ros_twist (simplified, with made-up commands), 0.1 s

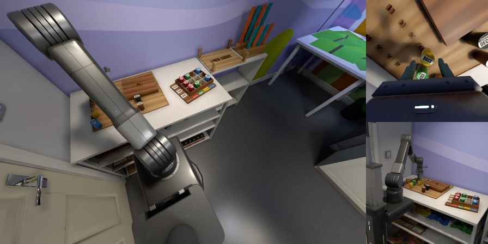R 628 148 91, 0 0 -100, -55 -84 0, 58. Base. Camera -107 -29 720, 46 -23 -86, -44 -90 0

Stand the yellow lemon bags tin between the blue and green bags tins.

twist: {linear: {x: 0.003, y: -0.001, z: -0.039}, angular: {x: 0.00, y: 0.00, z: 0.00}}
gripper: {position: 0.058}
cmd_vel: {linear: {x: 0.000, y: 0.000}, angular: {z: 0.00}}
